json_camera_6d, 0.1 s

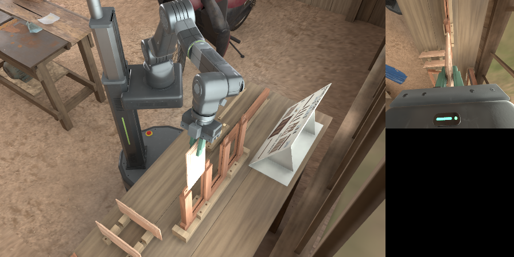R 10 66 1025, -15 78 61, 82 44 -37, 14. Base. Camera 2072, -1 -63 -77
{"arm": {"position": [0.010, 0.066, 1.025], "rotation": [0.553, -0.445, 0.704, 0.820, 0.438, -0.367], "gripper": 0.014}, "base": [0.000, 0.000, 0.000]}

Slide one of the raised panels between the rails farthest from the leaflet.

{"arm": {"position": [0.010, 0.068, 1.029], "rotation": [0.553, -0.445, 0.704, 0.820, 0.438, -0.367], "gripper": 0.000}, "base": [0.000, 0.000, 0.000]}
